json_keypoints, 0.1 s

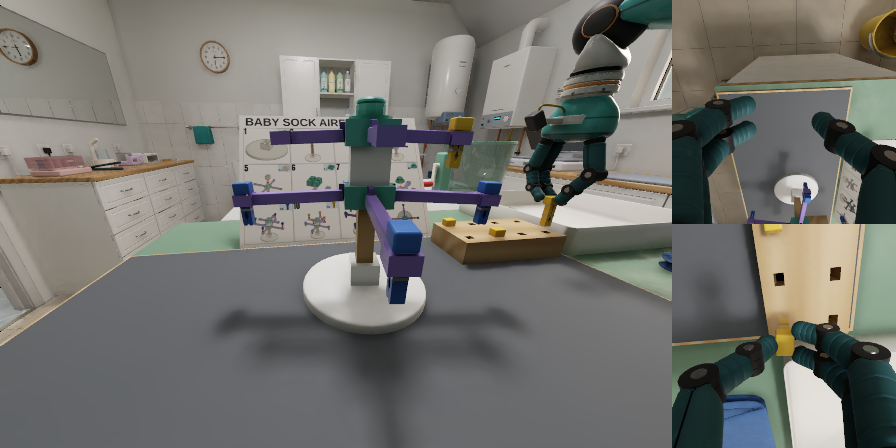R 521 -445 124, 0 -1 -100, 100 -4 0, 10, tips 0 -13 145, 12 14 146, -12 14 146. L 434 376 310, 0 0 -100, 100 -9 0, 46, tips 0 32 145, 12 -31 147, -12 -31 146. Base. Head -9 20. Camera 199 -14 209, 93 -14 -34, -15 -99 0
{"right": {"points": [521.2, -444.0, 243.9, 505.6, -444.0, 123.9, 535.8, -445.2, 123.8], "thumb": [0.0, -13.4, 144.7], "index": [11.5, 14.2, 146.1], "middle": [-11.5, 13.5, 146.0]}, "left": {"points": [433.3, 375.3, 430.5, 466.3, 372.7, 310.5, 400.8, 378.5, 310.4], "thumb": [0.0, 31.9, 145.2], "index": [11.5, -30.9, 146.6], "middle": [-11.5, -31.1, 146.2]}, "base": [0.0, 0.0, 0.000], "head": [-0.149, 0.352]}

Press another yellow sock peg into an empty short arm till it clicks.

{"right": {"points": [527.8, -404.6, 273.9, 516.3, -403.5, 154.1, 535.7, -408.2, 153.8], "thumb": [0.0, 1.9, 138.3], "index": [11.5, 1.9, 141.7], "middle": [-11.5, 0.5, 141.0]}, "left": {"points": [433.1, 375.6, 430.8, 466.3, 373.0, 311.0, 400.7, 378.8, 310.7], "thumb": [0.0, 32.5, 145.2], "index": [11.5, -31.0, 146.6], "middle": [-11.5, -31.5, 146.1]}}
